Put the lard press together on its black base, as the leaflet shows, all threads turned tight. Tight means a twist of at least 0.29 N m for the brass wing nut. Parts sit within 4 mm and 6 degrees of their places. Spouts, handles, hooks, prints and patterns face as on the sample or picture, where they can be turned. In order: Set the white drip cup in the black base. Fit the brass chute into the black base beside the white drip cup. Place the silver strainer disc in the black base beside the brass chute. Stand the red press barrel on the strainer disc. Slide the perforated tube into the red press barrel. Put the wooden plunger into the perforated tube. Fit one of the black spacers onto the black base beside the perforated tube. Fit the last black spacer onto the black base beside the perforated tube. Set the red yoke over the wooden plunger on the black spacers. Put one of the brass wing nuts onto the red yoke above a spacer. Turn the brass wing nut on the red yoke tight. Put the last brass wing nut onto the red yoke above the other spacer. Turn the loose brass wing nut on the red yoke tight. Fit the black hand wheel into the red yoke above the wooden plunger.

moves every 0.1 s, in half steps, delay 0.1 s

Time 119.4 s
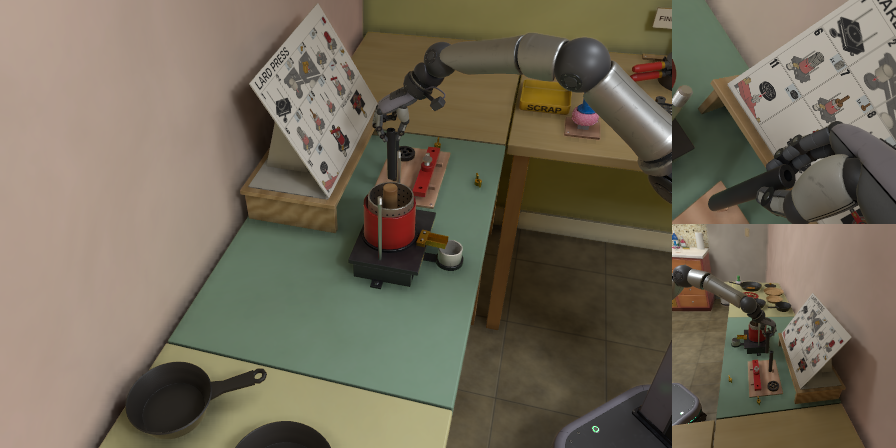C541 R518689542499600500401499512012t513526604i520551605m505551605r492534550e597630494

R460410407m500493497r500501498
R463416400501500502500r500501498
R469420394m500493497
R476424390
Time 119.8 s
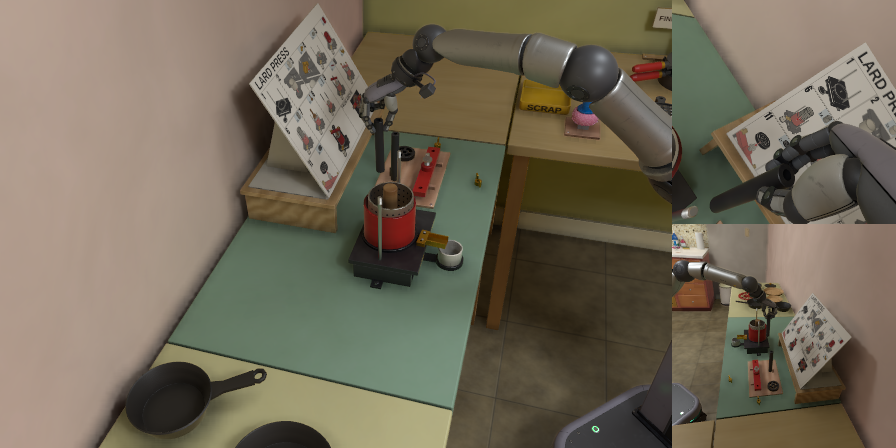C541 R511674525499600501401499512012t513526604i520551606m506550605r492535548e596628483

R482426386r500501499
R488430384498500501500e510496434
R497432383499500503500e514496432
R503438382e518494432
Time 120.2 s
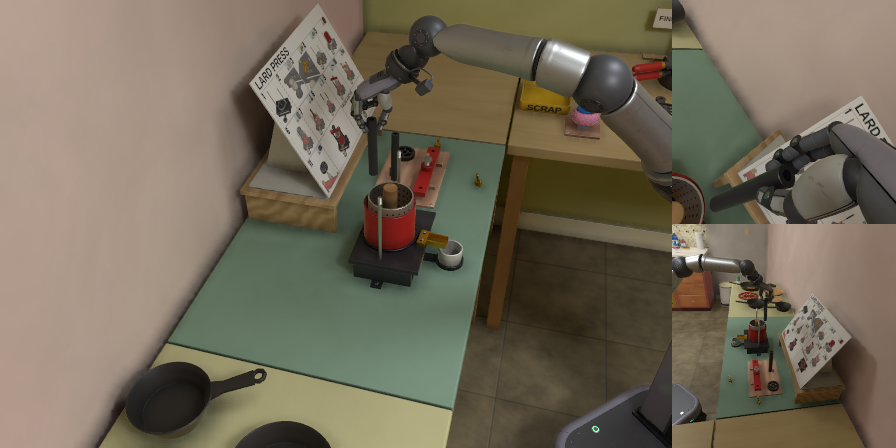C541 R508662505498600500401498512012t513526604i520551606m505550605r492536547e598627471

R512444381
R515464393
R516492417
R513510449
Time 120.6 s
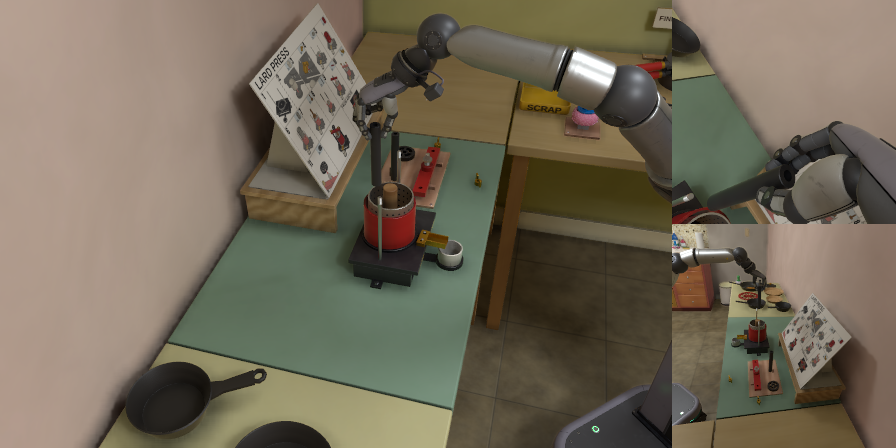C541 R510655486498600501401498512012t513526604i520551606m505550605r492536547e603625460

R508510476
hold
hold
hold
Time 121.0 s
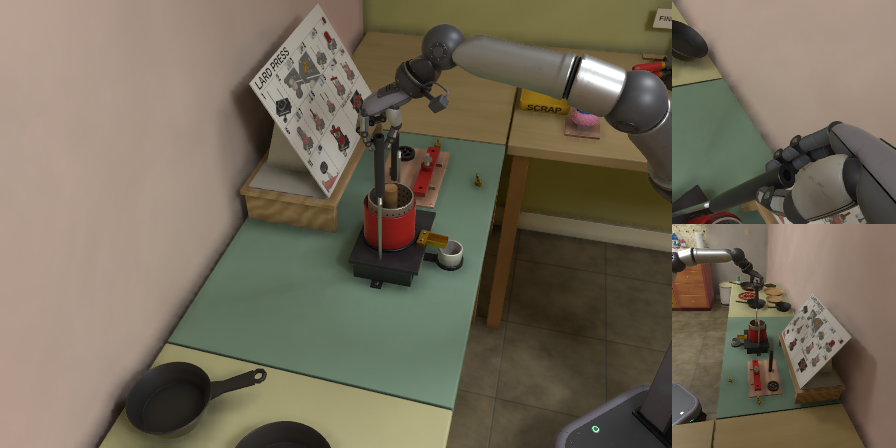C541 R510657483498600500401498512012t513526604i520551606m505550605r492536547e604625457

hold
hold
hold
hold
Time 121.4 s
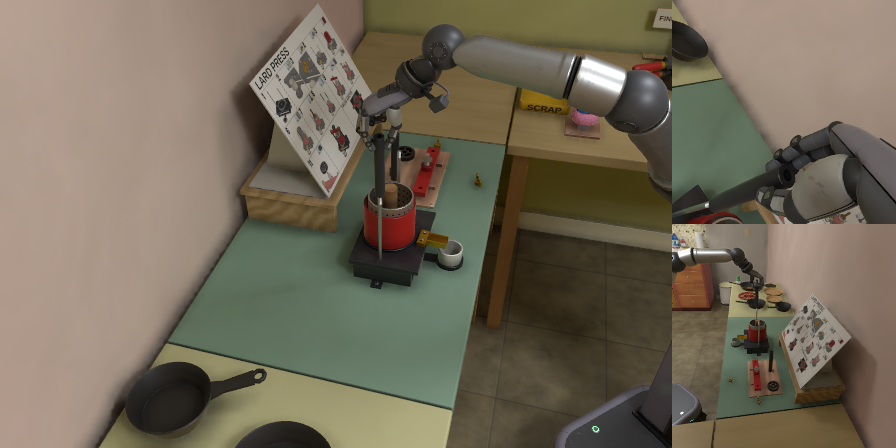C541 R510657483498600500401498512012t513526604i520551606m505550605r492536547e604625457

R504498500498500501500
R504498502497500502500
R505500504495500503500
R505502504493500504500
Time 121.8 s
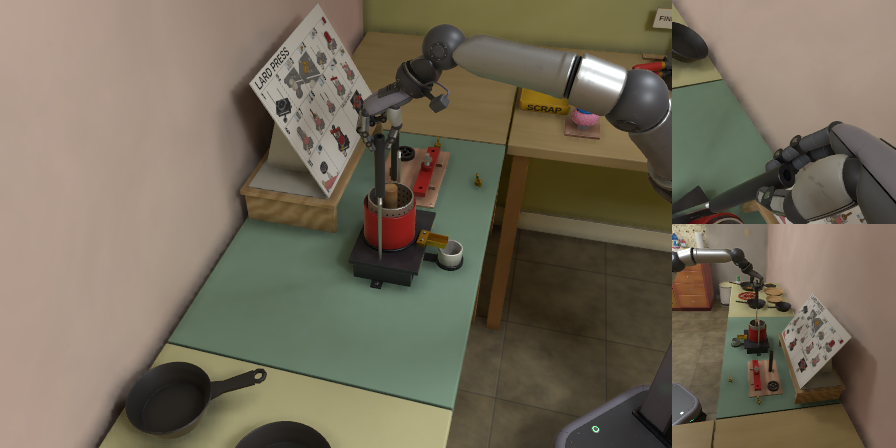C541 R510657483497600499401497512012t513526604i520551606m505550605r492536547e604625458

R504510502
R504514500i498492497m500494498
R503512498
hold
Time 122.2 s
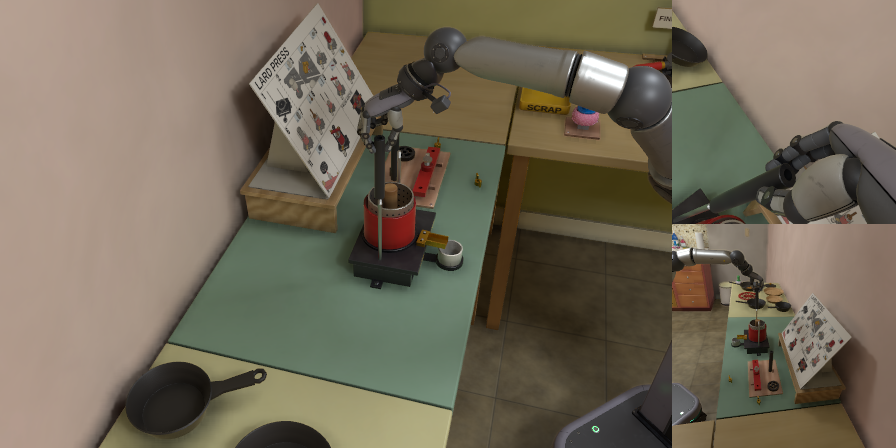C541 R511659484496600496401496512012t513526604i520550605m506550606r492536547e605624458

hold
hold
hold
R503520498
R502546499
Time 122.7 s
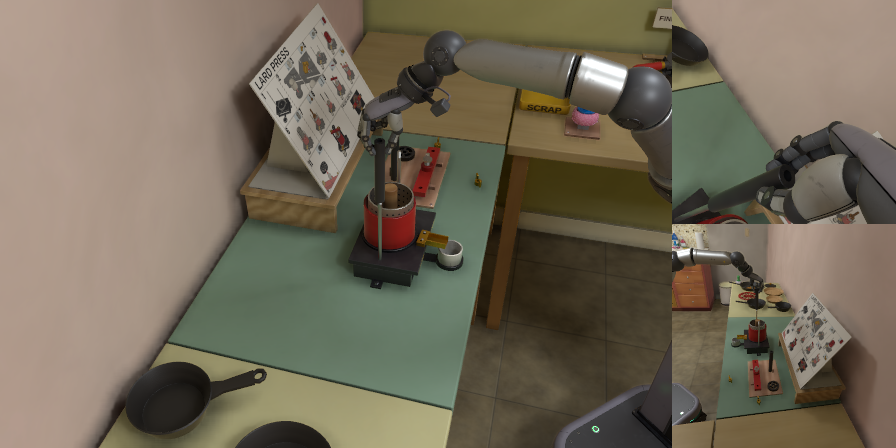C541 R511660483496600496401496512012t513526604i520551605m506550606r492536547e605624457

R502578499e496510486
R503598501e493514485
R502610499e488516489
R502612499e486514497
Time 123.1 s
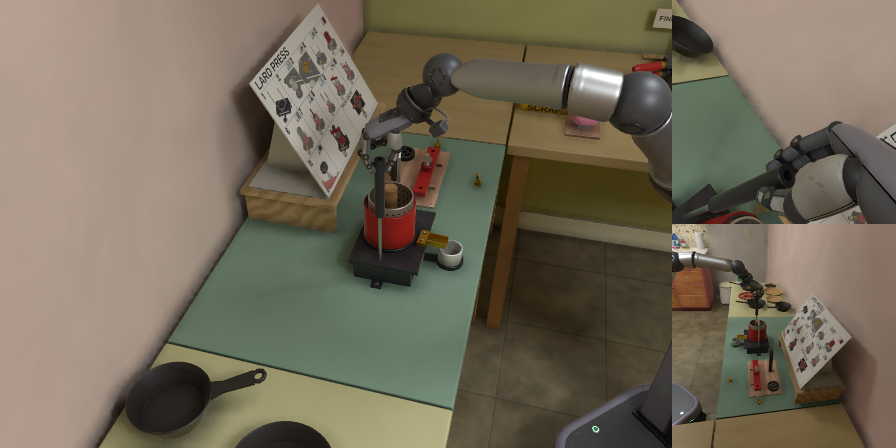C541 R511674484496600496401496512012t513526604i520551605m506550606r492536547e604626455

R503606501e483514503
R504596500
R504574500
R503550498
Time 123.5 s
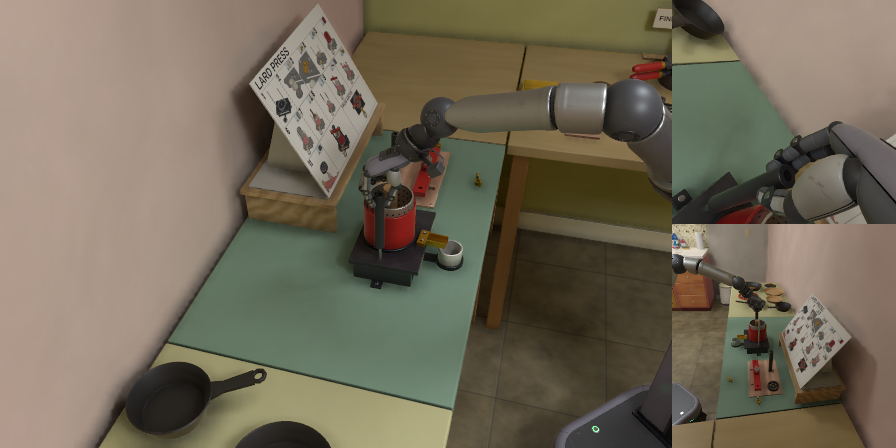C541 R511693484496600496401496512012t513526604i520550605m506550606r492536547e601629456

R502524499
hold
hold
hold
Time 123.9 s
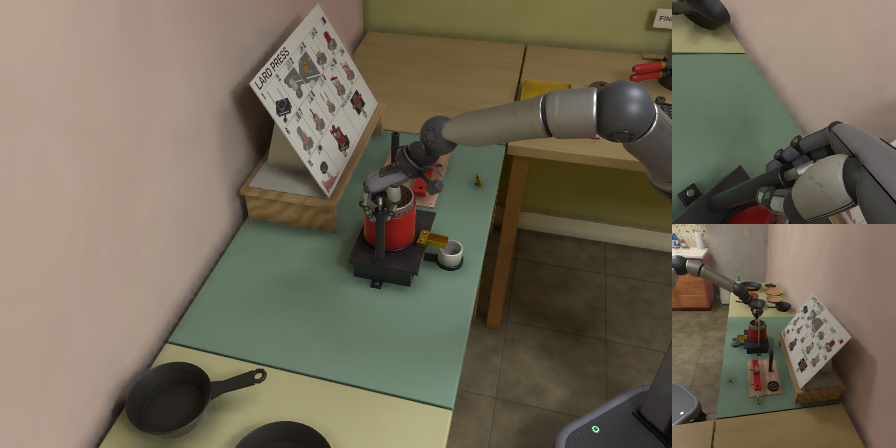C541 R511698483496600496401496512012t513526604i520550605m506550606r492536547e600629457

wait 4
R502500499t501507498i499496498m500497498
Rt500501500i500499500m500499500
Rt500498500i500501500m500502500
Rt500497500i500503500m500503500
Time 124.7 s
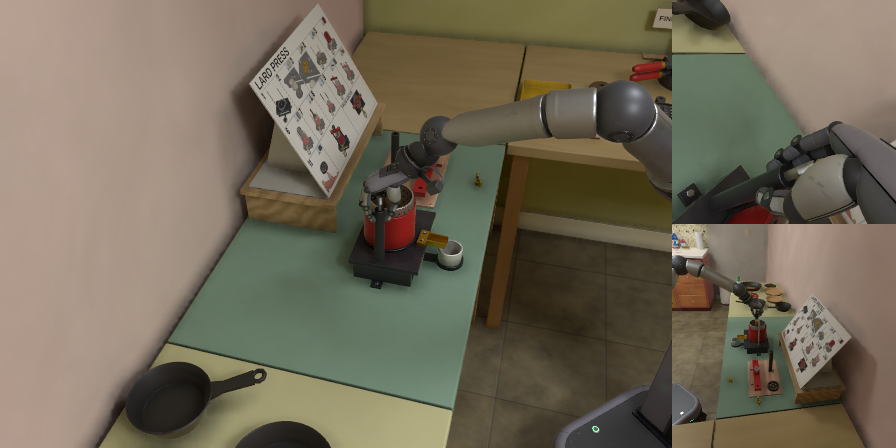C541 R511698484496600496401496512014t513524605i520552606m506551606r492536547e600629457

Rt500497500i500504500m500504500
Rt500493500i500509500m500509500r500499502
Rt500495500i500507500r500499504
Rr500499504
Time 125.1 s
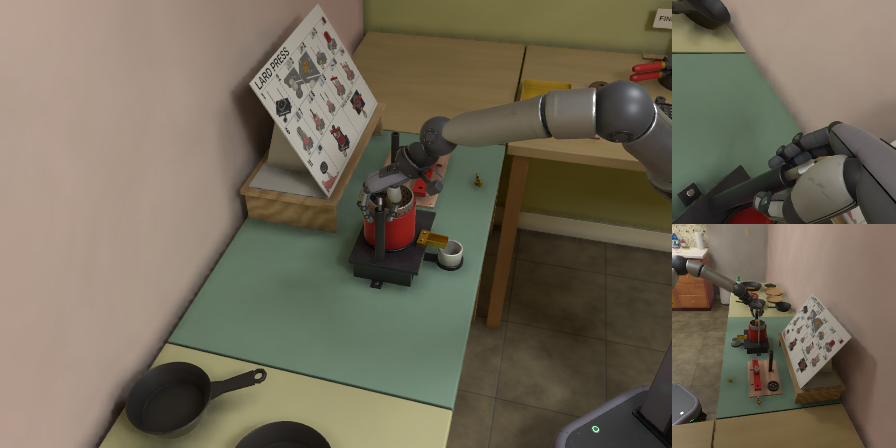C541 R511699484496600496401496512028t513519605i520559606m506559606r492535549e600629457

Rr500499505
Rr500499504
R503488501r500500503
R503470501r500500502
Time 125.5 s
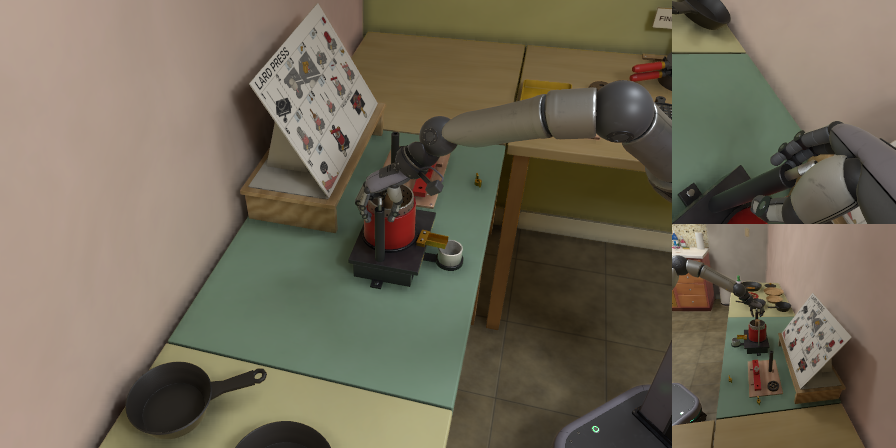C541 R511698484496600496401496512031t513518605i520561605m506561606r492534554e600629457

R502446499
R503424498
R503420498
R504428500e511492491
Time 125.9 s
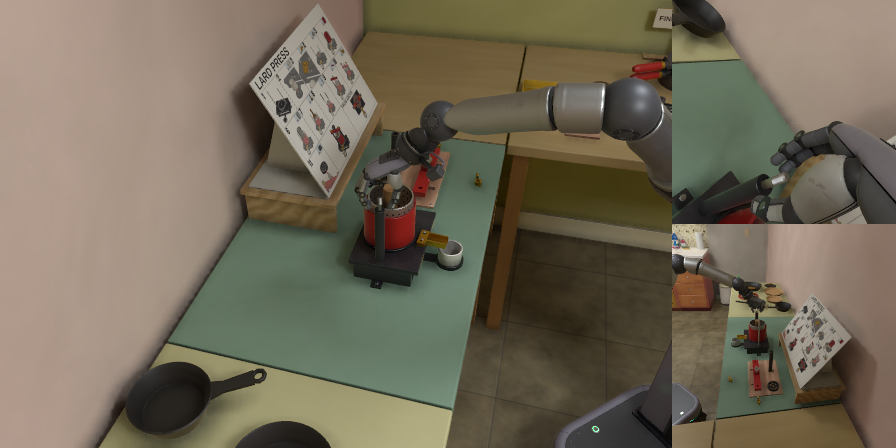C541 R511687484496600497401496512031t513518605i520561605m506561606r492534555e603627456

R502446499
hold
hold
hold
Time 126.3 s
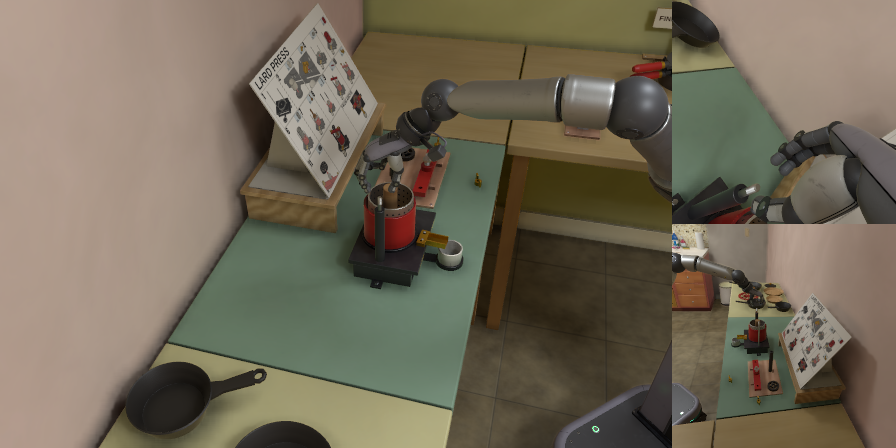C541 R511681484496600496401496512031t513518605i520561605m506561606r492534555e603627455

hold
R497500521t500501500m500499500
R491502546500502500500
R486504580502506499500
R484506602502506499500
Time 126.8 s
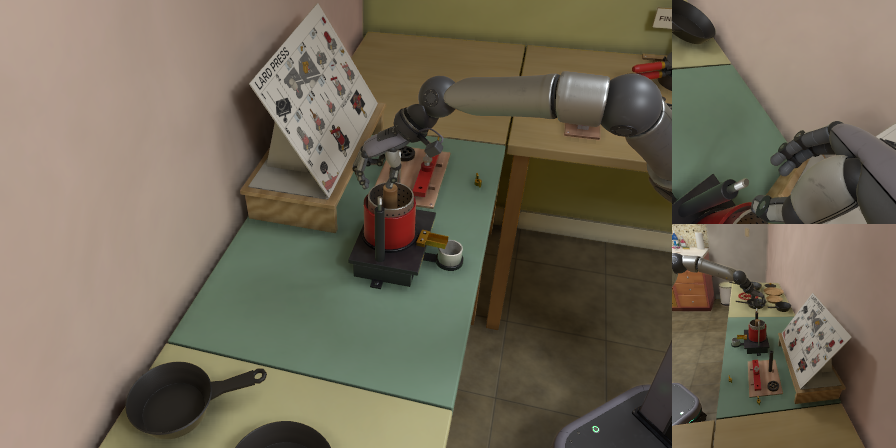C541 R509681491496600497401496513030t513518605i520561605m506560606r492534555e601627460

R487508615502508499500
R493508620502508499500e466520574
R499508621502508499500e470522573
R506508622502506499500e476522574
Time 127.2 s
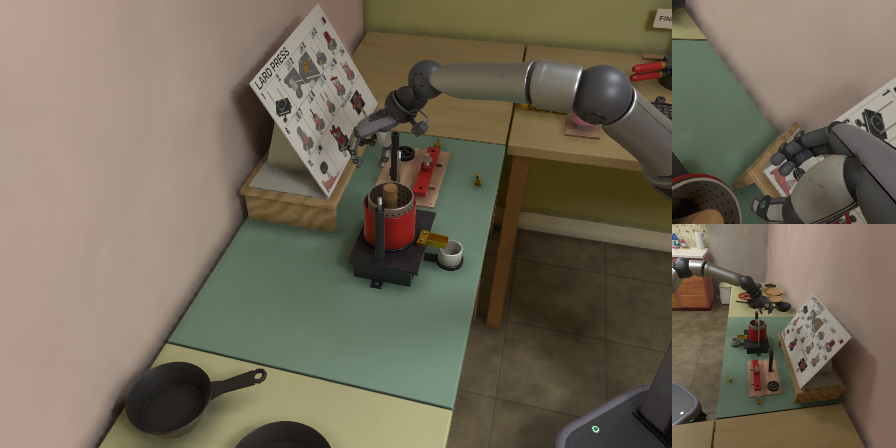C541 R507683512497600498402497518029t513518605i520561605m506560606r492534555e595630473

R513508622502506499500
R521510619502508499500
R527510618503508498500
R533512616503508498500
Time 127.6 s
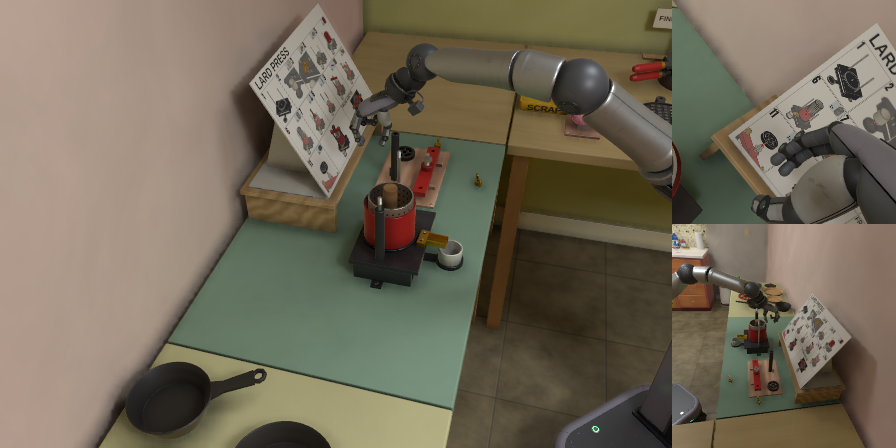C541 R510685534498600498402498522029t513518605i520561605m506560606r492534555e592633486

R539514615502508499500
R546520610502508499500
R550526606502506499500
R552534597502506499500
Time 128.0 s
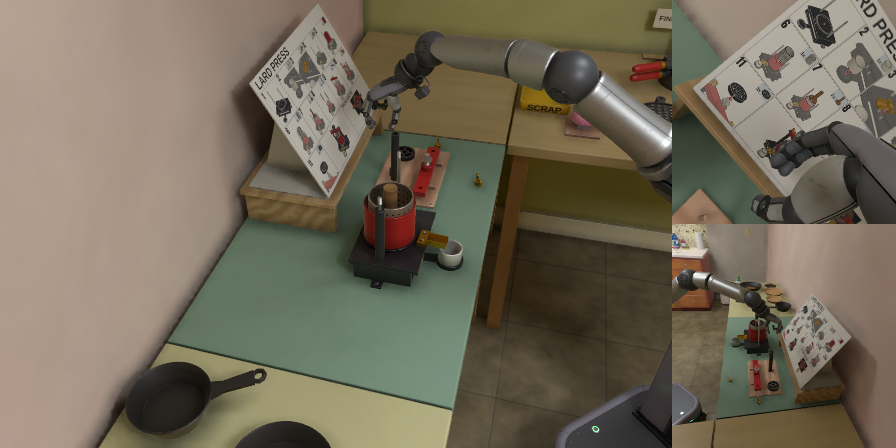C541 R517689554499600500404499526029t513518605i520561605m506560606r492534555e594636499

R543542575502506499500
R532544551e500520531
R518530524502502499500e495516515
Re496510505
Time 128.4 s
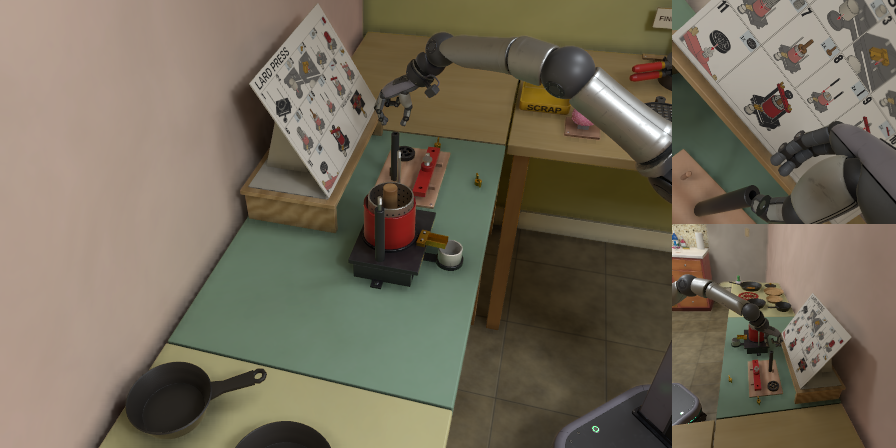C541 R523696565500600500404500529029t513518605i520561605m506560606r492534555e595639506

hold
hold
R502524499
R504548500
R504564500
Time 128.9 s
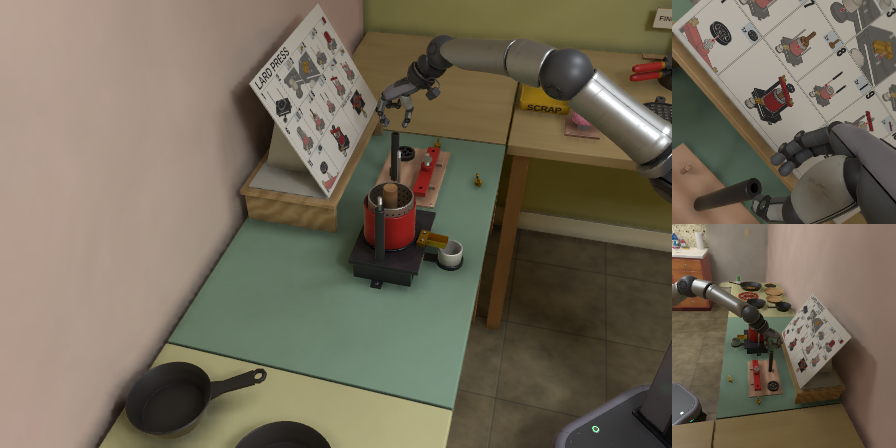C541 R523699565500600500404500529029t513518605i520561605m506560606r492534555e594640506

R502560499
R501540497
hold
hold
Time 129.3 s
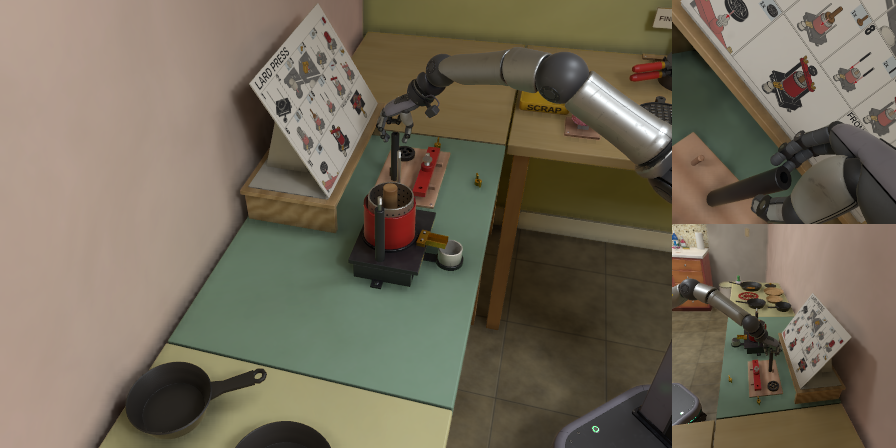C541 R523709565500600500404500529029t513518605i520561605m506560606r492534555e594642508

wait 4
R501496497
hold
hold
hold
Rt500504500i500495500m500495500
Rt500505500m500494500
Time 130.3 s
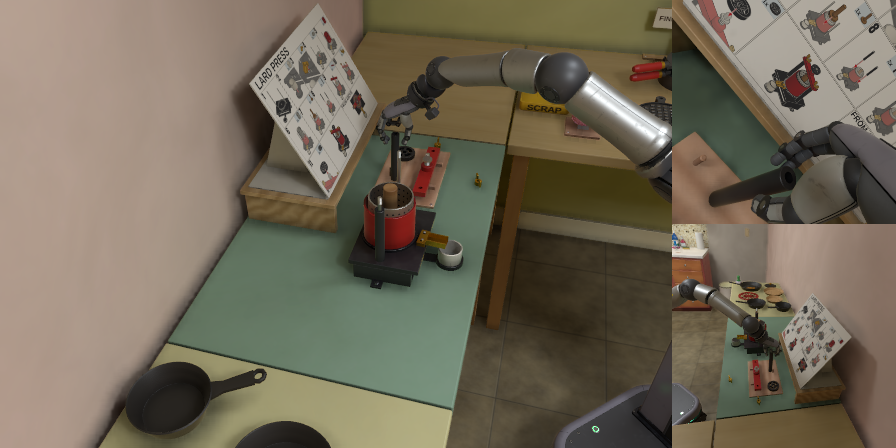C541 R523708565500600500404500529029t513519605i520560605m506560606r492534555e594642508

Rt500505500i500494500m500494499
Rt500505500i500494500m500494499
Rt500504500i500494500m500494500
Rt500505500i500494500
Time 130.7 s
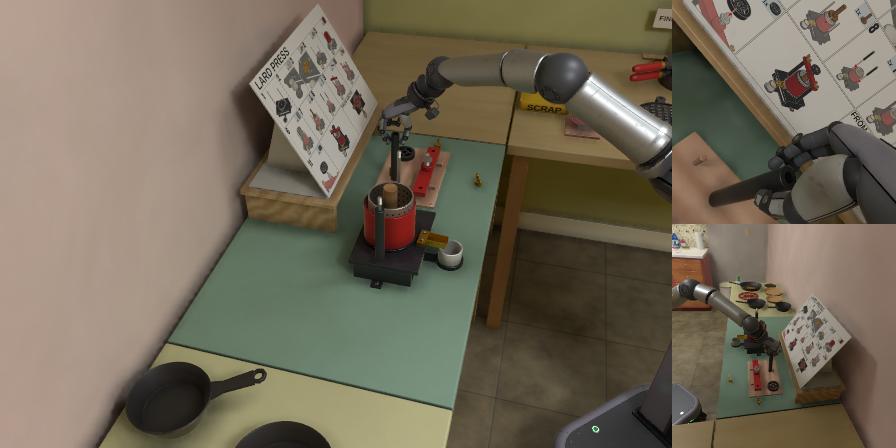C541 R523708565500600500404500529016t513524605i520553606m506553605r492534555e594642508

Rt500500499i500494500m500501500
Rt500505498i500498499m499497498
Rt501511497i499497498m499495497r500500498
Rt501513497i499497498m500494498
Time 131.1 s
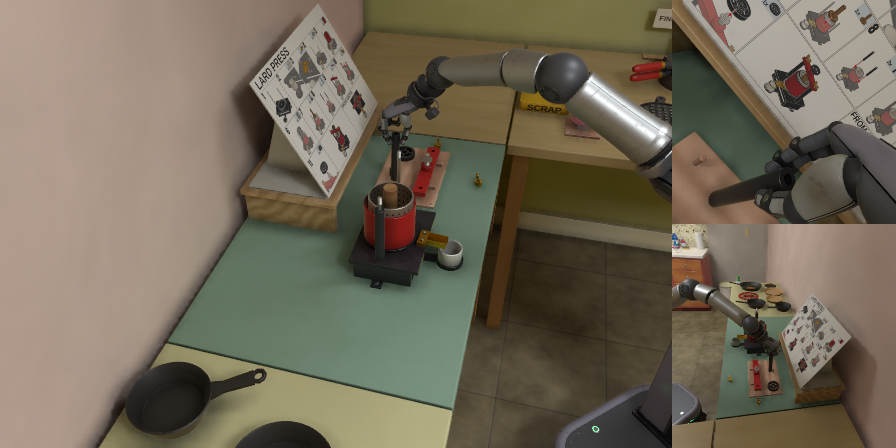C541 R523708565500600500404500529014t513524604i520550606m505551605r492534555e594642508

R502494499i499496498m500495498r500500497
R502474499t501510497i499495498
R501450497m500494497r500500498
R500418486500500500500r500500498
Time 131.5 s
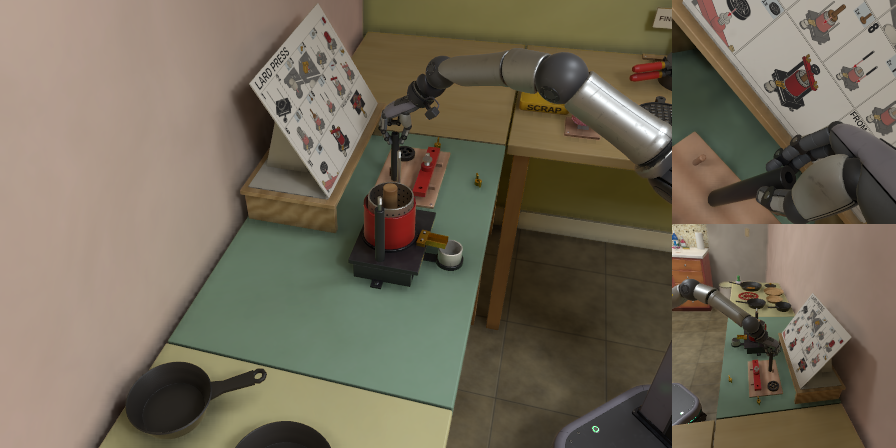C541 R523707565500600500404500529012t513526604i520551605m505551605r492534552e594641507

R501398471t500511497r500500498
R502388454t500513496i499494498m499494498r500500498
R500390441t500514496i499493498m499493498r500500498e510456444
R500398429r500501498e510458434
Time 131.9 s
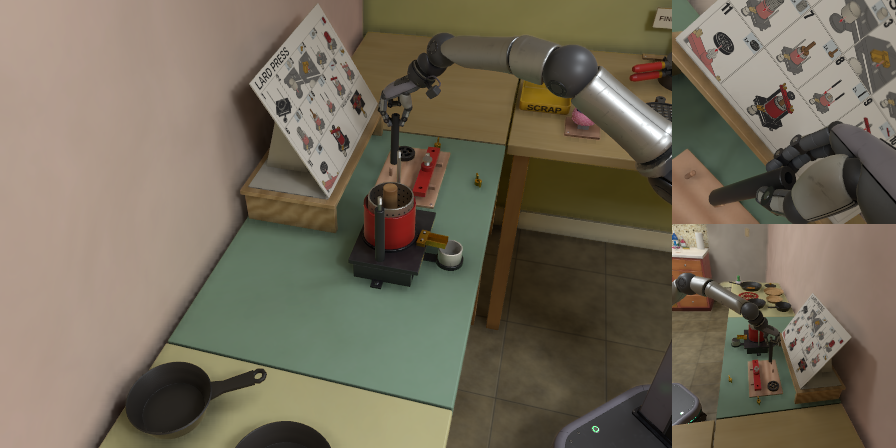C541 R523689560500600500404500529012t513526604i520550605m505551605r492534550e596633500

R499402420501500502500m500492497
R500408415r500501499
R500410410
R499414408
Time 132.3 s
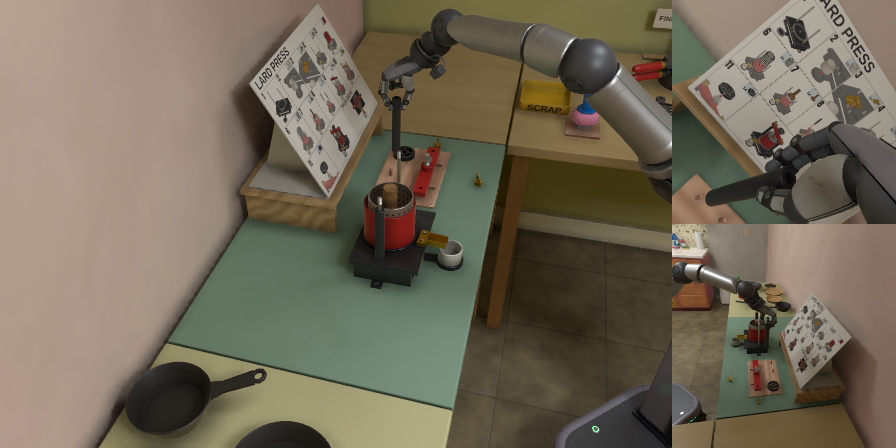C541 R523673546499600501404499529012t513526604i520550605m505551606r492535548e599626487

R498418407501500502500r500501499
R500424406
R501434407e515488438
R501460423e511494446
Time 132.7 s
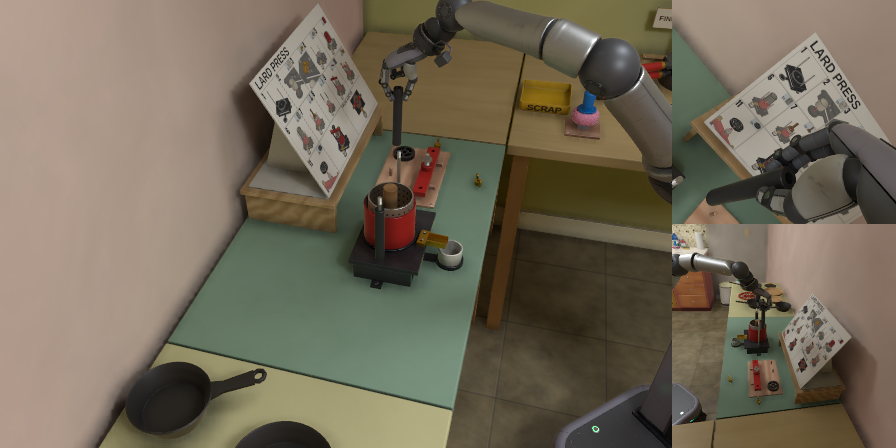C541 R522659530498600502404498529012t513526604i520550605m506551606r492536547e603622476

R500488443e505500459
R500504469
hold
hold
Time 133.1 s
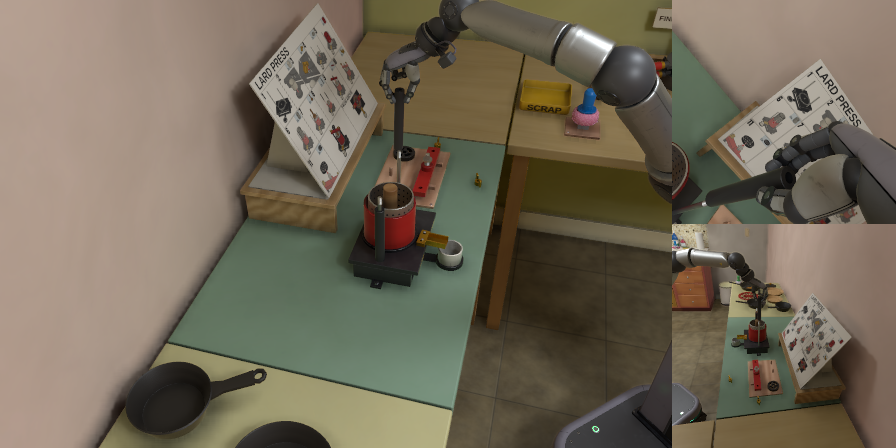C541 R522656521499600501404498529012t513526604i520550605m506551606r492536547e603622470

hold
R503496498
hold
R503496498
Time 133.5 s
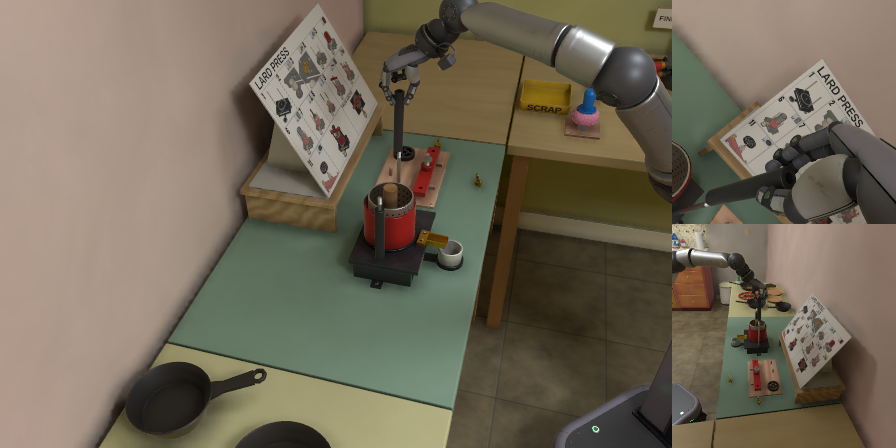C541 R522657521499600501404498529012t513526604i520550605m506551606r492536547e604622470

hold
hold
R504498500
R504500500503500501500
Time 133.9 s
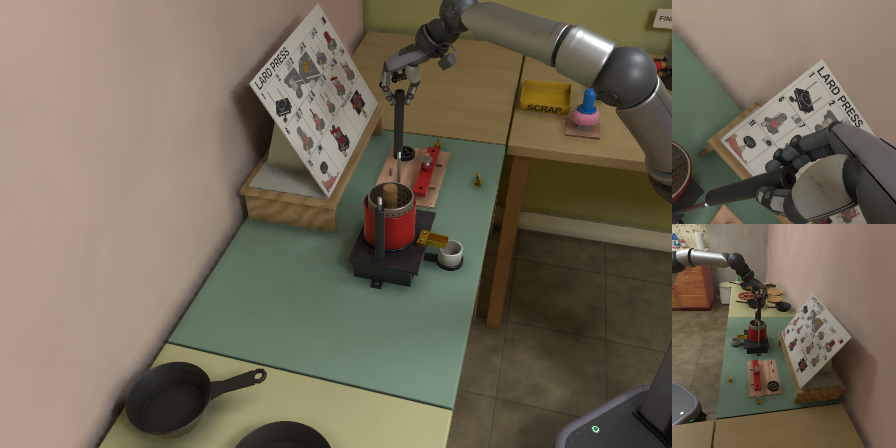C541 R522656521499600501404498529012t513526604i520550605m506551606r492536547e604622470

R506502501
R506504501504500500500
R504510500
R504516500
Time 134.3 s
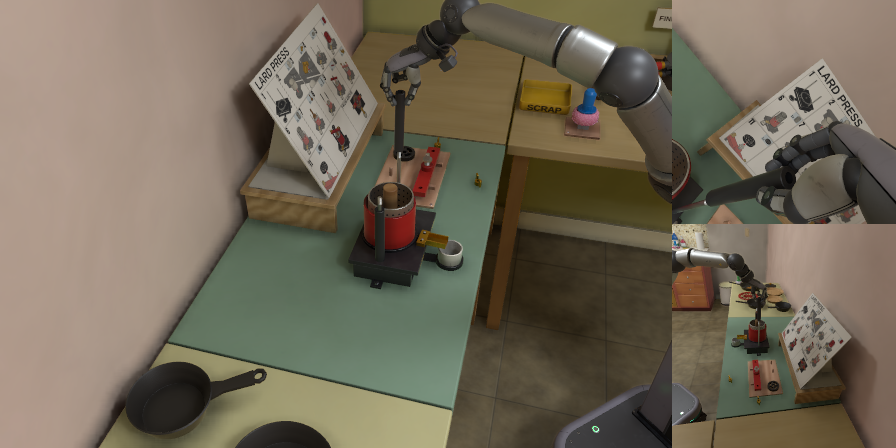C541 R522657521499600503404498529012t513526604i520550605m506551606r492536547e604622469

R503512498
hold
hold
hold
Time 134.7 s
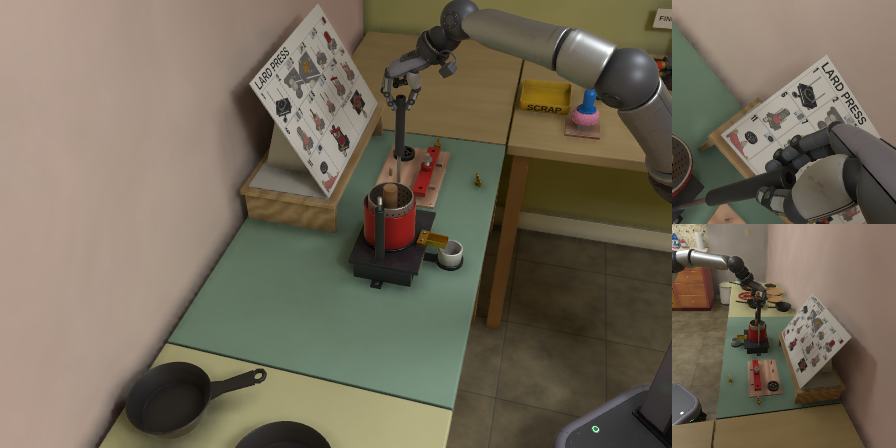C541 R523660521499600503404498529012t513526604i520550605m506551606r492536547e604622469

R502520499
R502546499
R502578499
R501596497e488510496
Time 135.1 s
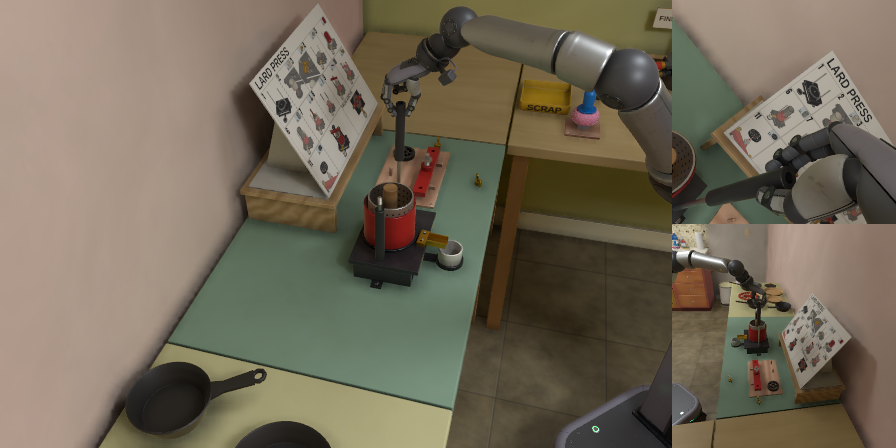C541 R522667521499600503404498529012t513526604i520550605m506551606r492536547e604622468

R502610499e485514498
R502612499e482514505
R503608498e482514513
R503596498e484512520
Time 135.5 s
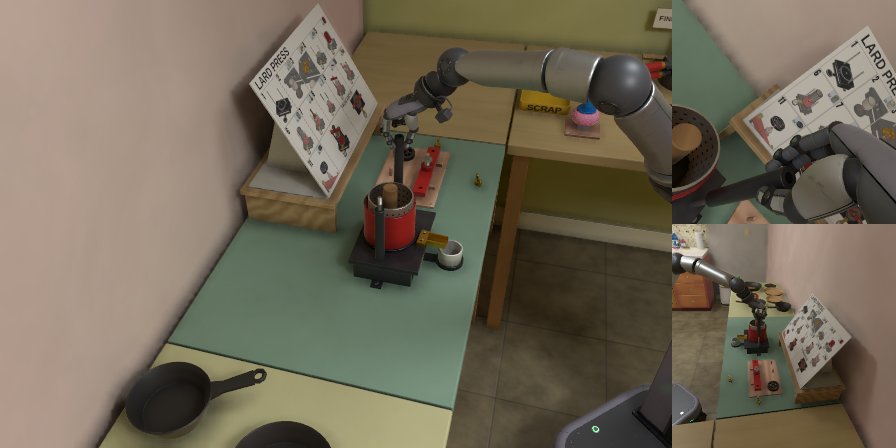C541 R522687521499600503404498529012t513526604i520550605m506551606r492536547e601625469

R503574498t502514496i498493498m499492496e486510519
R502550499e489506516
R503524498e494504509
R503508498
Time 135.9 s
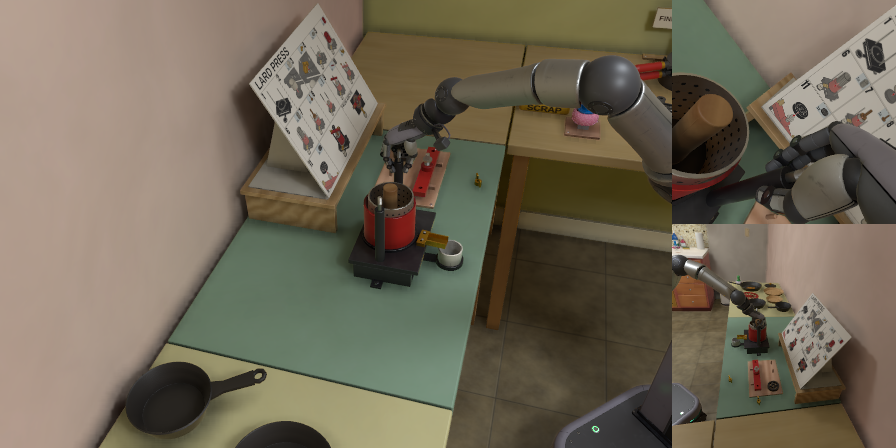C541 R522698521499600503404498529012t514526605i520550606m505550605r492536547e599626471

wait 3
Rt500514495
R502498499
hold
R500500500
hold
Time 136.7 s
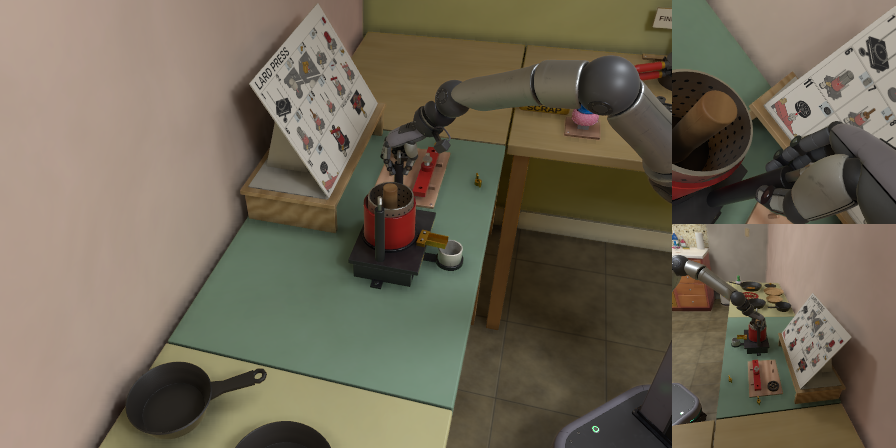C541 R522698521499600503404498529012t514526604i520550606m505550605r492536547e599626471

R502498499t499514496
hold
hold
R502500499t500507498i499496499m500496499
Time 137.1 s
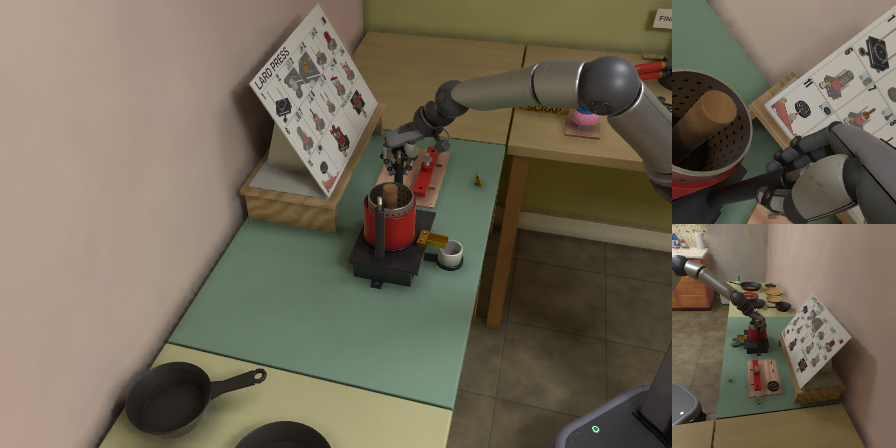C541 R522698521499600503404498529012t513526605i520550605m505550605r492536547e599626471

Rt501500500i500501500m500499500
Rt501499500i500502500m500501500
Rt501498500i500503500m500503500
Rt500497500i500504500m500504500
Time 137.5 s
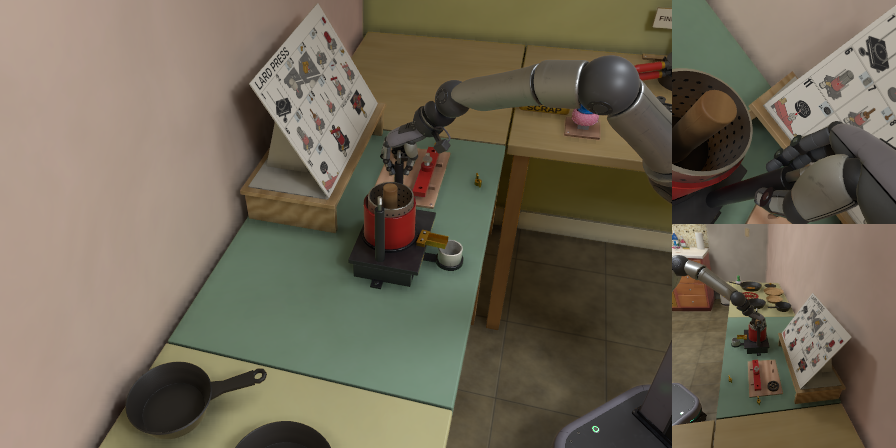C541 R522699521499600503404498529016t514524605i520552606m505552606r492536547e599626471

R502498499t500492500i500509500m500509500r500499502
Rt499494500r500499504
Rt499497500i500505500r500499504
Rr500499505
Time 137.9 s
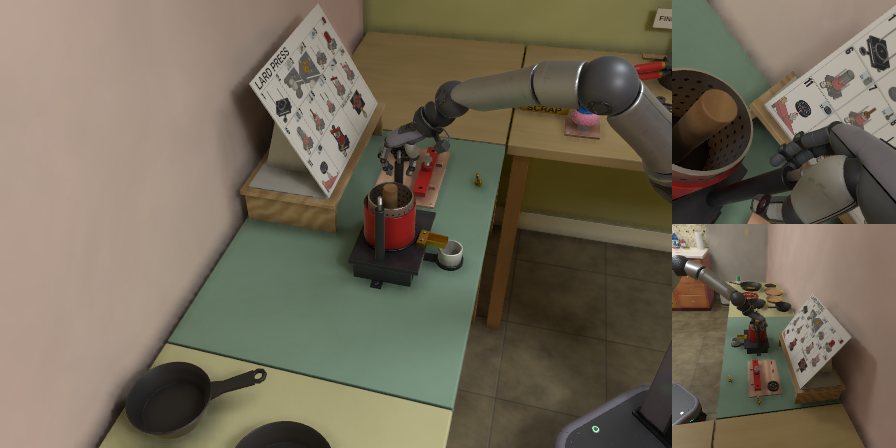C541 R522699521499600503404498529030t513518605i520561606m505561606r492535550e599626471

Rr500499504
R502488499m501500500r500499504
R502470499
R502446499
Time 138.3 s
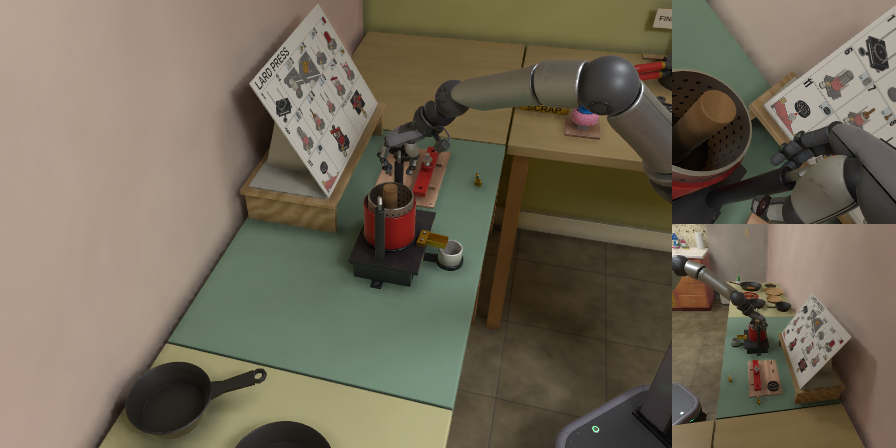C541 R522697521499600504404498529030t513518605i520561606m505561606r492534555e599626471

R503426498
R503420498
R503426498
R502448499
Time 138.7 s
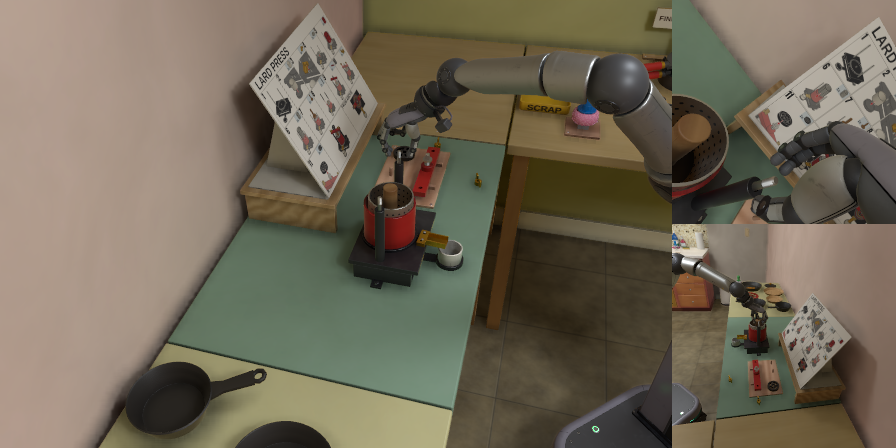C541 R522684521499600504404498529030t513518605i520561606m506561606r492534555e602624469

R502472499
hold
R502496499
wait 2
R511510521t500493500i500507500m500507500e496502512
